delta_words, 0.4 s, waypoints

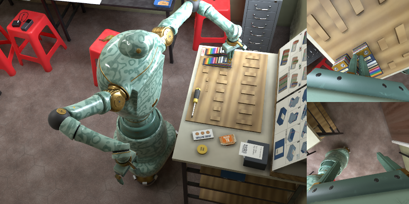R -254 1473 652, 0 100 0, -52 0 -86, 110. L 321 1624 1456, -1 100 0, -86 0 -51, 8. Base. Camera 1701, -8 82 57, 100 9 0

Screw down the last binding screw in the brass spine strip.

R right 0 L down 1 tipaway 0 open 15 B500500500
